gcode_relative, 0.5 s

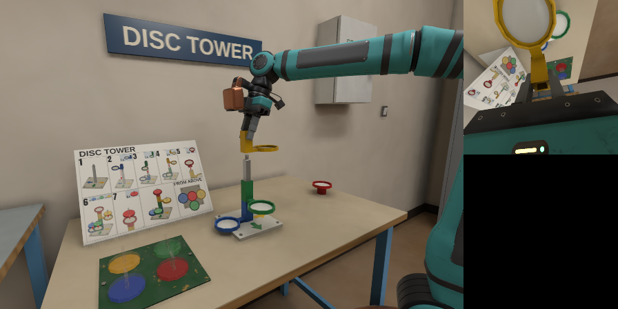R 417 361 300, -7 34 -94, -98 -19 0, 29. Camera -235 631 369, 93 -31 -18, -32 -95 -2

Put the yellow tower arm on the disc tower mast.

G91 G1 X0.4 Y-0.4 Z-22.0 A0.2 B-0.4 C0.5 S14.6
